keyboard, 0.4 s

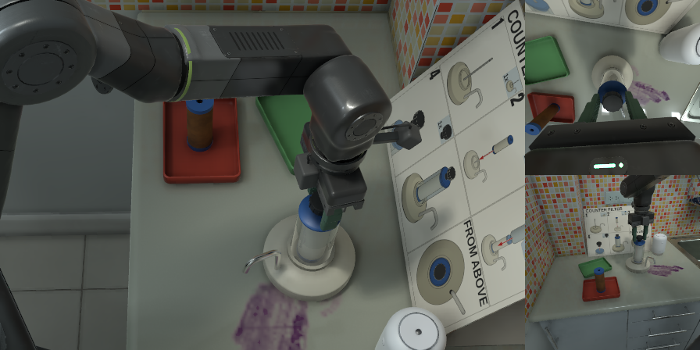R 141 953 546, 0 100 0, 27 0 -96, 46. Camera 1122, 5 85 52, 100 -6 0

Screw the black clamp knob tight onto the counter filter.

> q48
